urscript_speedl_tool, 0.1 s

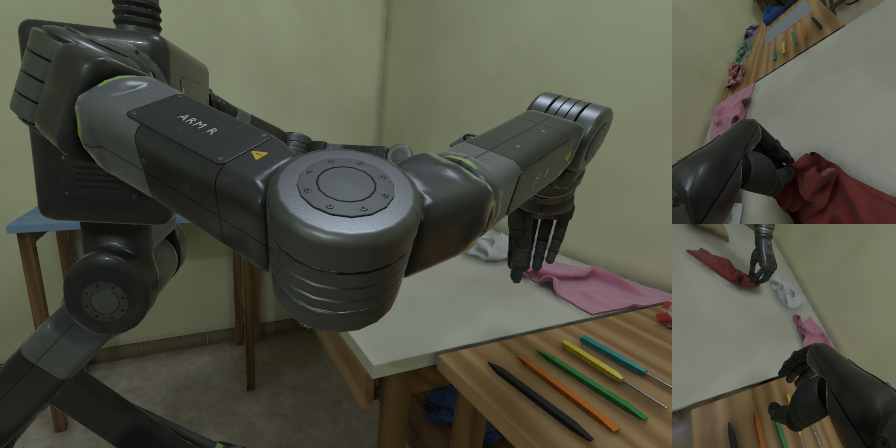R 272 197 520, 0 100 0, 42 0 91, 37, tips 15 21 124, 21 73 125, 4 73 125, -12 73 122, -28 75 109. L 225 291 919, -2 100 2, -64 -3 77, 0, tips 15 -37 124, 21 -51 126, 3 -47 125, -12 -47 122, -27 -49 109. Base. Camera 1139, 1 26 96, 100 -4 0

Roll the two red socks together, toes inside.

speedl(in_tool([0.000, 0.000, 0.000, 0.00, 0.00, 0.00]), a=5) # right
rq_move(156) # right
set_thumb([0.000, 0.000, 0.000]) # right
set_index([0.000, 0.000, 0.000]) # right
set_middle([0.000, 0.000, 0.000]) # right
set_ring([0.000, 0.000, 0.000]) # right
set_little([0.000, 0.000, 0.000]) # right
speedl(in_tool([0.013, 0.030, -0.059, 0.37, 0.07, -0.19]), a=5) # left
rq_move(255) # left
set_thumb([0.000, 0.000, 0.000]) # left
set_index([0.000, 0.000, 0.000]) # left
set_middle([0.000, 0.000, 0.000]) # left
set_ring([0.000, 0.000, 0.000]) # left
set_little([0.000, 0.000, 0.000]) # left
set_base([0.000, 0.000, 0.00])
